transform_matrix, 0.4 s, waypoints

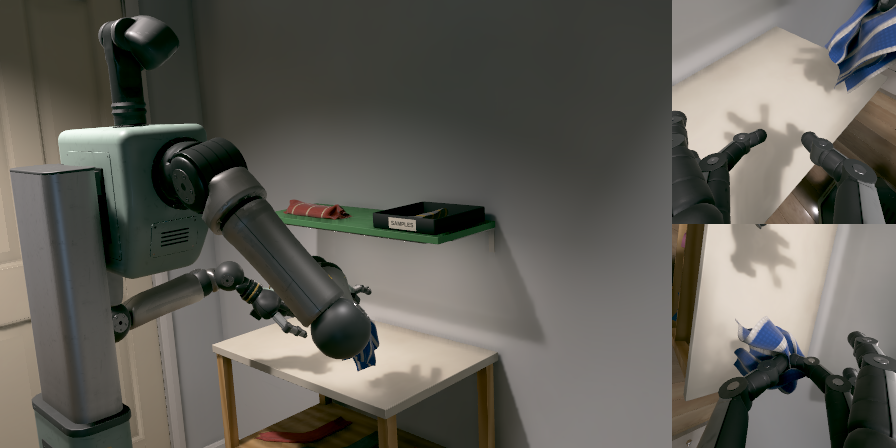R 516 -100 175, 69 26 -68, 61 29 74, 0, tips 0 -5 145, 23 78 145, 0 12 147, -23 77 145. L 511 88 118, 60 -46 -65, -70 -70 -15, 39, tips 0 29 145, 23 -102 129, 0 -28 146, -23 -101 131. Base. Camera -576 -1282 701, 66 73 -18, 74 -67 -6
right matrix: -0.389 0.612 0.689 0.516 0.921 0.288 0.263 -0.100 -0.037 0.736 -0.676 0.175; gripper: 0.000; thumb: 0.000 -0.005 0.145; index: 0.023 0.078 0.145; middle: 0.000 0.012 0.147; ring: -0.023 0.077 0.145
left matrix: 0.384 -0.703 0.599 0.511 -0.549 -0.695 -0.464 0.088 0.742 -0.150 -0.653 0.118; gripper: 0.039; thumb: 0.000 0.029 0.145; index: 0.023 -0.102 0.129; middle: 0.000 -0.028 0.146; ring: -0.023 -0.101 0.131
base: 0.000 0.000 0.000

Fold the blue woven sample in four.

right matrix: -0.514 0.662 0.546 0.537 0.858 0.414 0.306 -0.093 -0.024 0.626 -0.780 0.200; thumb: 0.000 0.015 0.133; middle: 0.000 -0.021 0.128
left matrix: 0.327 -0.698 0.637 0.506 -0.449 -0.708 -0.545 0.075 0.831 -0.107 -0.545 0.123; index: 0.023 -0.102 0.130; middle: 0.000 -0.027 0.146; ring: -0.023 -0.104 0.128
